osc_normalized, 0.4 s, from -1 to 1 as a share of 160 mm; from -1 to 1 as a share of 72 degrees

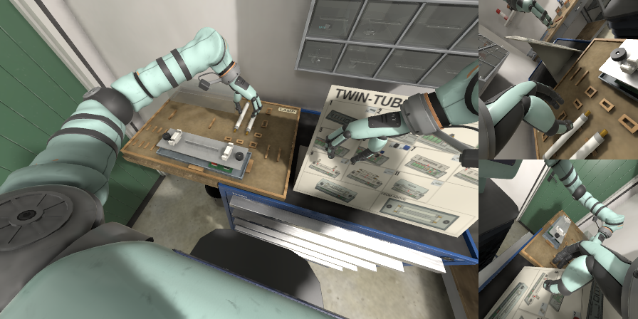R 359 -125 1144, 0 0 -100, 10 100 0, 32, tips 12 17 104, 20 62 105, 5 62 105. L 513 140 1079, 6 -1 -100, 3 100 -1, 32, tips 13 -17 104, 20 -62 105, 5 -62 105. Base. Head 18 52. Camera 95 24 1430, 54 19 -82, 31 -95 -2

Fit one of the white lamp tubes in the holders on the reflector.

[0.001, -0.005, -0.001, 0.000, 0.000, 0.000, 0.19, 0.000, 0.000, 0.000, 0.000, 0.000, 0.000, 0.000, 0.000, 0.000, 0.397, -0.041, -0.180, 0.004, 0.053, 0.010, 0.20, 0.000, 0.000, 0.000, 0.000, 0.000, 0.000, 0.000, 0.000, 0.000, 0.000, 0.000, 0.000, 0.000, 0.000]
